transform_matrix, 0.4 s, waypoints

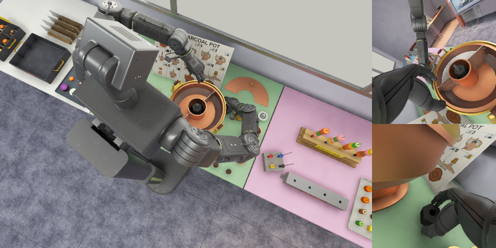R 455 -172 21, -20 23 -95, 55 83 9, 55, tips 12 6 105, 20 73 106, 6 73 106, -8 34 55, -18 33 50. L 392 7 273, 8 -9 -99, 14 99 -8, 47, tips 13 -9 105, 20 -69 105, 5 -69 105, -9 -34 55, -18 -33 50. Base. Camera -17 -271 1228, 20 17 -96, 63 -77 0
right matrix: -0.809 0.553 -0.201 0.455 0.509 0.829 0.232 -0.172 0.295 0.085 -0.952 0.021; gripper: 0.055; thumb: 0.012 0.006 0.105; index: 0.020 0.073 0.106; middle: 0.006 0.073 0.106; ring: -0.008 0.034 0.055; little: -0.018 0.033 0.050
left matrix: -0.987 0.140 0.080 0.392 0.133 0.987 -0.089 0.007 -0.092 -0.078 -0.993 0.273; gripper: 0.047; thumb: 0.013 -0.009 0.105; index: 0.020 -0.069 0.105; middle: 0.005 -0.069 0.105; ring: -0.009 -0.034 0.055; little: -0.018 -0.033 0.050
base: 0.000 0.000 0.000

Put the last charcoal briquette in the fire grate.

right matrix: -0.809 0.553 -0.200 0.455 0.509 0.829 0.231 -0.172 0.294 0.085 -0.952 0.021; gripper: 0.040; thumb: 0.013 0.014 0.105; index: 0.020 0.065 0.106; middle: 0.005 0.064 0.106; ring: -0.009 0.034 0.054; little: -0.018 0.032 0.050
left thumb: 0.013 -0.010 0.105; ring: -0.009 -0.033 0.056
